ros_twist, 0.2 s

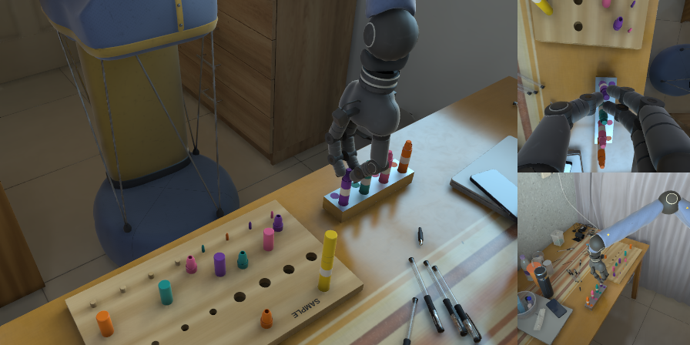R 870 65 114, -7 -6 -100, -100 -4 7, 0, tips 0 -11 177, 15 14 179, -15 9 177. Base. Camera 1369 -461 686, -65 42 -64, 54 84 0

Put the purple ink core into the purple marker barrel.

twist: {linear: {x: 0.006, y: 0.001, z: -0.002}, angular: {x: 0.00, y: 0.00, z: 0.00}}
gripper: {position: 0.005}
thumb: {thumb_x: 0.000, thumb_y: -0.016, thumb_z: 0.001}
index: {index_x: 0.000, index_y: 0.015, index_z: 0.001}
middle: {middle_x: 0.000, middle_y: 0.019, middle_z: 0.001}
cmd_vel: {linear: {x: 0.000, y: 0.000}, angular: {z: 0.00}}
